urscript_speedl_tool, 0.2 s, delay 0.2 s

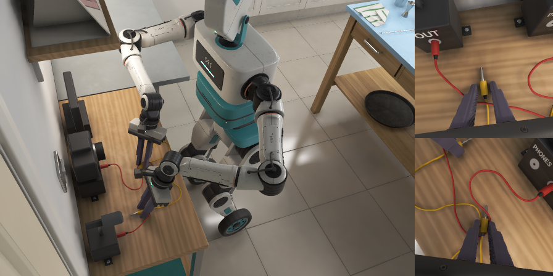R -148 1161 822, -14 93 -33, -93 0 37, 18. L -126 1165 624, -37 92 -14, -35 0 94, 26. Base. Camera 2061, 6 77 64, 100 -8 0

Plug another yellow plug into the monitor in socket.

speedl(in_tool([0.000, 0.000, 0.000, 0.00, 0.00, 0.00]), a=5) # right
rq_move(255) # right
speedl(in_tool([0.000, 0.000, 0.000, 0.00, 0.00, 0.00]), a=5) # left
rq_move(254) # left
set_base([0.000, 0.000, 0.00])
